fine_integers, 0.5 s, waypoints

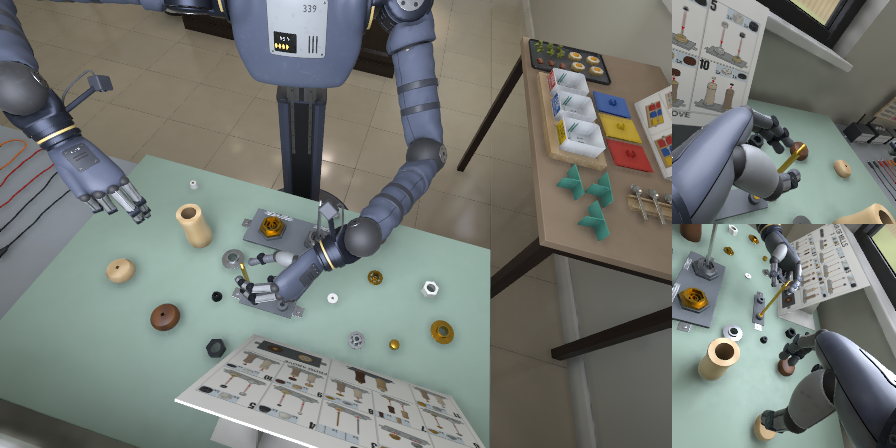R 471 -303 193, 0 0 -100, 64 77 0, 68, tips 15 5 124, 24 88 125, 7 88 125, -10 40 66, -22 39 59. L 585 -69 144, -27 -87 -41, -96 30 0, 28, tips 15 -26 124, 24 -68 125, 6 -68 125, -10 -41 66, -21 -39 59. Base. Camera 847 41 711, -55 8 -83, 1 100 9
47099,-30286,19308,10751,29497,-20,6815,1503,501,12433,2375,8809,12540,665,8823,12545,-965,4019,6583,-2159,3917,5921,58462,-6857,14412,12355,-16769,8031,2758,1531,-2553,12409,2399,-6817,12513,644,-6805,12525,-982,-4060,6583,-2091,-3875,5940,0,0,0

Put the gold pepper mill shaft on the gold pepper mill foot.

47103,-30243,19318,10568,29579,59,6841,1508,503,12434,2372,8862,12533,662,8840,12547,-967,4024,6569,-2099,3892,5841,58346,-7356,14154,12361,-16764,8044,1857,1531,-3203,12459,2199,-6417,12514,444,-6355,12425,-991,-4048,6549,-2062,-3864,5942,-2,1,2
